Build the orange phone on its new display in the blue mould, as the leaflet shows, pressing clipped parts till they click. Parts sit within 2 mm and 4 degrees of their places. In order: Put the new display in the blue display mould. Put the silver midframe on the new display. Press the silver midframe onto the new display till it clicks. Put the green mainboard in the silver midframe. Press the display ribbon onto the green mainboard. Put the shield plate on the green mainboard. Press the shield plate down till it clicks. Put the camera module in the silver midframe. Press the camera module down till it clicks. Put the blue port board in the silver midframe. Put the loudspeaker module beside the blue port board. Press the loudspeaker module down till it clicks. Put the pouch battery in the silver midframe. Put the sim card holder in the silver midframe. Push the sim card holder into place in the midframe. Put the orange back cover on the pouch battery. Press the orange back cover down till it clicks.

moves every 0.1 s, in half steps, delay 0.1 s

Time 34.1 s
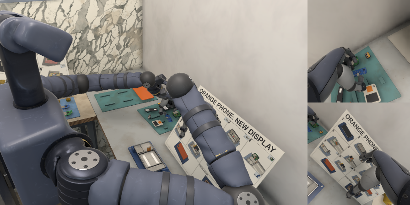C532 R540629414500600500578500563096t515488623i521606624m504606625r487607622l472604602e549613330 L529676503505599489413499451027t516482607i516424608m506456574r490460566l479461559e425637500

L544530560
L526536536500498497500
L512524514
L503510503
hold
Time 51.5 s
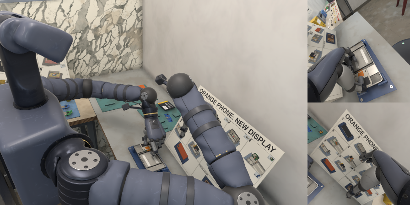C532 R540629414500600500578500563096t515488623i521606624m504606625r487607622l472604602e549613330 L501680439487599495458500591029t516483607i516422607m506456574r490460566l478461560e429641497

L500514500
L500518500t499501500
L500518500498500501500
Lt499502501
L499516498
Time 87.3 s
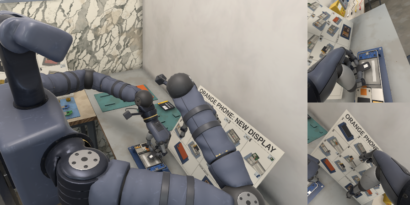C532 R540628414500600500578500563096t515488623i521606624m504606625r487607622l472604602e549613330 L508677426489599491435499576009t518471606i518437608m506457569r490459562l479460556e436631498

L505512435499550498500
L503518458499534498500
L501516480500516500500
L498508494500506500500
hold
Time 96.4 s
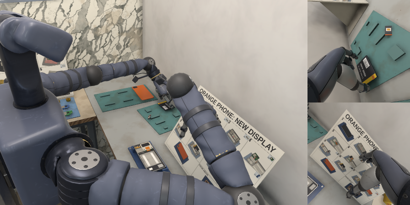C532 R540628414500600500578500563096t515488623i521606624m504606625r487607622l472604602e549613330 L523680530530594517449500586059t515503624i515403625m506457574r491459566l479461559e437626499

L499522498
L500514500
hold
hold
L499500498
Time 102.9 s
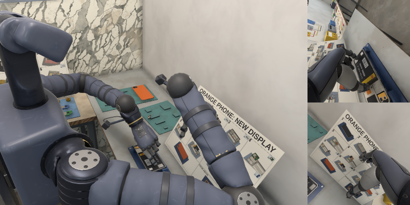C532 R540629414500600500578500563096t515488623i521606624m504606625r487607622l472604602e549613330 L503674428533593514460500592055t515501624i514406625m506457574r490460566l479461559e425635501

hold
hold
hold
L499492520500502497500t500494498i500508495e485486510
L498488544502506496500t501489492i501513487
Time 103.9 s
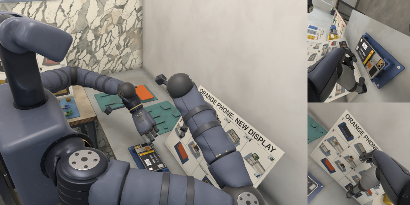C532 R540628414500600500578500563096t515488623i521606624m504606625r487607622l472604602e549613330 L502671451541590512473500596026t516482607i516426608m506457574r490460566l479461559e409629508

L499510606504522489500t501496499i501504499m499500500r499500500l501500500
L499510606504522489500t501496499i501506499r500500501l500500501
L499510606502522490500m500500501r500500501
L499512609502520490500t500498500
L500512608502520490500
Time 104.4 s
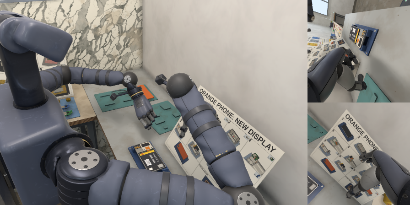C532 R540628414500600500578500563096t515488623i521606624m504606625r487607622l472604602e549613330 L502674479551586504493500600020t517478606i517430608m506457574r490460566l478461560e401631508

L501516605502522490500t500502500i500501500l501500500e517502498
L500522598502522490500t500499500i500500499e527500498
L499532572502516493500t500499500
L501536541502510496500i500499500
L502524517
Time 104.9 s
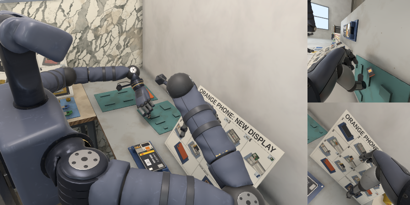C532 R540629414500600500578500563096t515488623i521606624m504606625r487607622l472604602e549613330 L502680503558581494510500600018t517476606i517430607m506457574r490460566l479461560e407633507

L500508506
hold
hold
L499510498500498500500
L499520498
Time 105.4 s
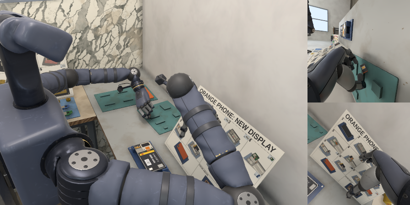C532 R540629414500600500578500563096t515488623i521606624m504606625r487607622l472604602e549613330 L503682504558581495511499599018t517476606i517430608m506457574r490460566l479461560e407634506

L498522501500498500500
L500514500
hold
L499502498
hold
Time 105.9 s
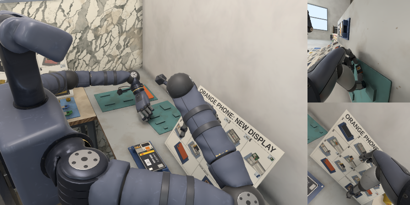C532 R540629414500600500578500563096t515488623i521606624m504606625r487607622l472604602e549613330 L502686504558581495510499600018t517476606i517430608m506457574r490460566l479461560e407635506

L500500500
Lt500496500i500504500
Lt501496500i501505500
Lt501496500
Li500504500
Lt500502500i500501500
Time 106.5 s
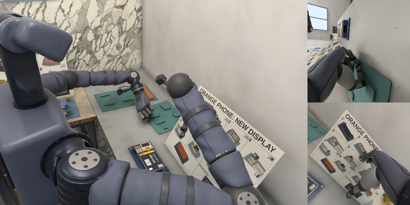C532 R540629414500600500578500563096t515488623i521606624m504606625r487607622l472604602e549613330 L502686504558581495510499600012t518473607i518434608m506457574r490460566l479461560e407635506

Lt500501499i500502499m500500499r500500498l500500499
Lm500500497r500500497l500500498
L500496500t500498499i500502499r500500497l500500497
L500492500m500500497r500500497
L500484500r500499498l500499498
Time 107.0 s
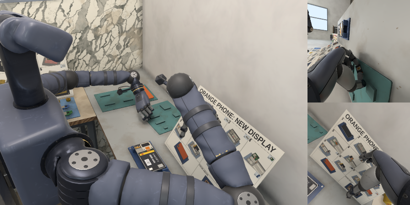C532 R540629414500600500578500563096t515488623i521606624m504606625r487607622l472604602e549613330 L502686504558581495510499600012t517473606i518435607m506457571r490460563l479461557e407635506

L500480500t500499500
L500486500m500500499
hold
hold
L502490499
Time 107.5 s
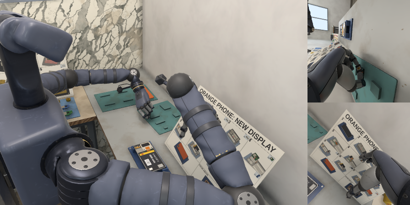C532 R540629414500600500578500563096t515488623i521606624m504606625r487607622l472604602e549613330 L502683504558581495510499600012t517473607i517435608m506457569r490459562l478460556e407634506

L505482493498498501500
L509482489500486506500
L513490484501470510500
L516494481499456514500e482484507
L519494479497448518500
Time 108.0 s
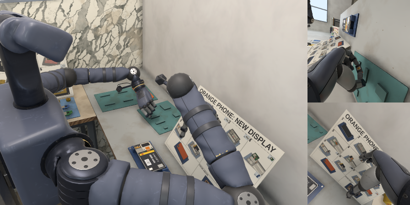C532 R540629414500600500578500563096t515488623i521606624m504606625r487607622l472604602e549613330 L505680501552585506490499599012t517473607i517435608m506457569r490459562l478460556e405632507

L519492479496444520500
L519494479494444518500
L520496480492444518500
L520498480489444518500
L518498482486444515500
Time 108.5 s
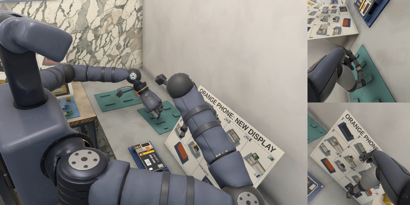C532 R540629414500600500578500563096t515488623i521606624m504606625r487607622l472604602e549613330 L509679497528593521442499582012t517473607i517435608m506457569r490459562l478460556e406627509

L518498482486444515500
L520498483485444513500e520482501
L520498483484442512500
L518498484482442510500
L517500486481444508500
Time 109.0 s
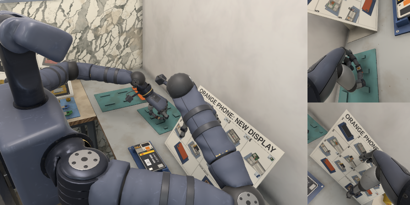C532 R540629414500600500578500563096t515488623i521606624m504606625r487607622l472604602e549613330 L514679492506598517409499542012t517473607i517435608m506457569r490459562l478460556e411624508

L517502486481444506500
L517502486480444504500
L515502484480444501500
L514504485480442499500
L515506487480442499500
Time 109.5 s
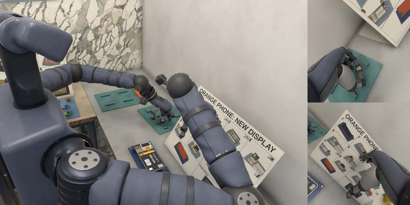C532 R540629414500600500578500563096t515488623i521606624m504606625r487607622l472604602e549613330 L518680488499600499400499491012t517473607i517435608m506457569r490459562l478460556e416627507

L515508487480444496500
L511510488482446494500e509518492
L509514489484450493500
L506518492488466495500
L503522495495484497500
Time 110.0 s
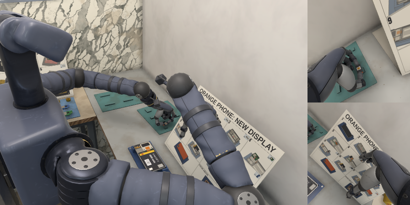C532 R540629414500600500578500563096t515488623i521606624m504606625r487607622l472604602e549613330 L521683484507599485414499449012t517473607i517435608m506457569r490459562l478460556e419633504

L502514499
hold
L500500500500500500500
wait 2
L500502500497500503500
L500504500495500504500
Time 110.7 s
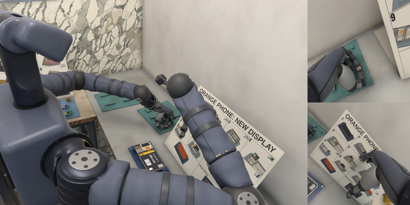C532 R540629414500600500578500563096t515488623i521606624m504606625r487607622l472604602e549613330 L521685484508598484415498447012t517473607i517435608m506457569r490459562l478460556e419634504

L500504500494500502500
L500506500494500502500
hold
hold
hold
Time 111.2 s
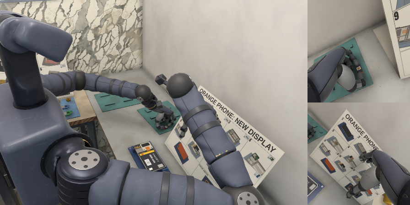C532 R540629414500600500578500563096t515488623i521606624m504606625r487607622l472604602e549613330 L521686484506598480415494447012t517473607i517435608m506457569r490459562l478460556e419634504

Li500501500
Lt500500499i500501500
L498500501t500502500i500498500
Lt500503501i500497500
Lt500504501i500496500
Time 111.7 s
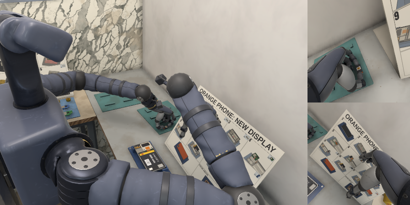C532 R540629414500600500578500563096t515488623i521606624m504606625r487607622l472604602e549613330 L521686484506598480415494447014t517474607i517434608m506457569r490459562l478460556e419634504

Lt500502500m500500502r500500502l500500501
Lm500500503l500501502
Lm500500504r500501503l501501503
L500496500r500500502
L500490500m500500502r500500502
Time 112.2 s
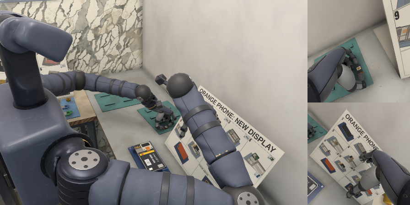C532 R540629414500600500578500563096t515488623i521606624m504606625r487607622l472604602e549613330 L521686484506598480415494447018t518476607i517431608m506457573r490460565l479461559e419634504

L500480500r500500501l500500501
L499474498
L499478498
L500490500
hold
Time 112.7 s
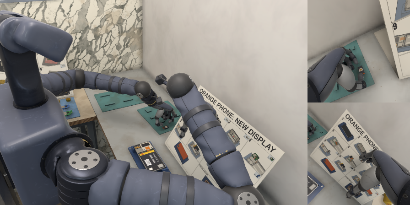C532 R540628414500600500578500563096t515488623i521606624m504606625r487607622l472604602e549613330 L521681484506598480415494447018t518476607i517431608m506457574r490460566l479461560e419633504

hold
hold
L497480497t500498500i500501500
L496464495500502500500t500497499i500502499m500500498r500500499l500500499
L497472497502522499500t500496500i500503500m500499500r500500501l501500500
L499494498503546500500t500499499i500501499m500499500r499500500l501500500
